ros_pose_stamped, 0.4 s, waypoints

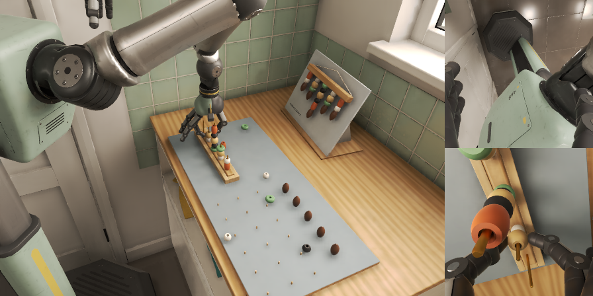R 418 -355 70, -2 3 -100, -50 86 3, 21, tips 0 -22 145, 23 87 140, 0 18 146, -23 87 140. L 227 -169 481, -22 3 -98, -82 -55 17, 126, tips 0 76 145, 23 -74 147, 0 -74 147, -23 -74 147. Camera -411 -705 728, 73 27 -63, 35 -94 1
right_pose: {position: {x: 0.4182, y: -0.3554, z: 0.0700}, orientation: {x: 0.260, y: -0.966, z: -0.015, w: 0.004}}
right_gripper: {position: 0.0214}
right_thumb: {thumb_x: 0.0000, thumb_y: -0.0216, thumb_z: 0.1448}
right_index: {index_x: 0.0230, index_y: 0.0870, index_z: 0.1404}
right_middle: {middle_x: 0.0000, middle_y: 0.0176, middle_z: 0.1459}
right_ring: {ring_x: -0.0230, ring_y: 0.0873, ring_z: 0.1403}
left_pose: {position: {x: 0.2266, y: -0.1688, z: 0.4808}, orientation: {x: 0.874, y: -0.474, z: -0.103, w: 0.039}}
left_gripper: {position: 0.1261}
left_thumb: {thumb_x: 0.0000, thumb_y: 0.0757, thumb_z: 0.1449}
left_index: {index_x: 0.0230, index_y: -0.0741, index_z: 0.1465}
left_middle: {middle_x: 0.0000, middle_y: -0.0741, middle_z: 0.1465}
left_ring: {ring_x: -0.0230, ring_y: -0.0741, ring_z: 0.1465}

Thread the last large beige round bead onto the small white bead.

right_pose: {position: {x: 0.4184, y: -0.3548, z: 0.0680}, orientation: {x: 0.260, y: -0.966, z: -0.015, w: 0.004}}
right_gripper: {position: 0.0272}
right_thumb: {thumb_x: 0.0000, thumb_y: -0.0254, thumb_z: 0.1449}
right_index: {index_x: 0.0230, index_y: 0.0871, index_z: 0.1404}
right_middle: {middle_x: 0.0000, middle_y: 0.0212, middle_z: 0.1458}
right_ring: {ring_x: -0.0230, ring_y: 0.0876, ring_z: 0.1400}
left_pose: {position: {x: 0.2264, y: -0.1688, z: 0.4808}, orientation: {x: 0.874, y: -0.474, z: -0.103, w: 0.039}}
